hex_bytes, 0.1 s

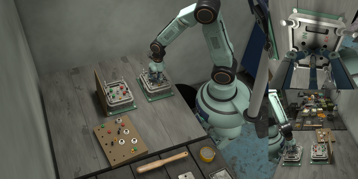R 136 1208 1228, 0 100 -1, 100 0 -1, 11, tips 0 -14 146, 12 6 146, -12 7 146. Base. Camera 1287, 0 73 69, 100 -1 0

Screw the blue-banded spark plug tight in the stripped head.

8008008007F88058A1E8A8007DD80782981A8087D781B808800800800
